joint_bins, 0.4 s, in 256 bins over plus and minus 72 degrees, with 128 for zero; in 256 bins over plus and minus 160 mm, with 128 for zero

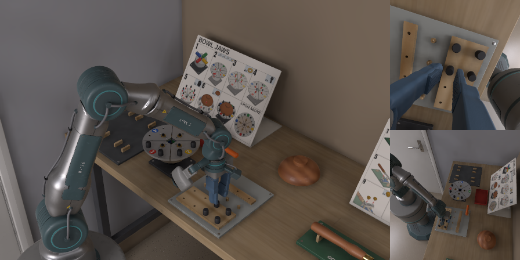R joints 63 17 114 0 48 -111, 246 -416 52, 1 -1 -100, -74 67 -1, 25. Torso joints 75. Base. Camera -977 -443 1202, 81 6 -59, 6 -100 -1

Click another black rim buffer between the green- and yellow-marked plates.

128 130 128 128 126 128 71 128 128 128 128
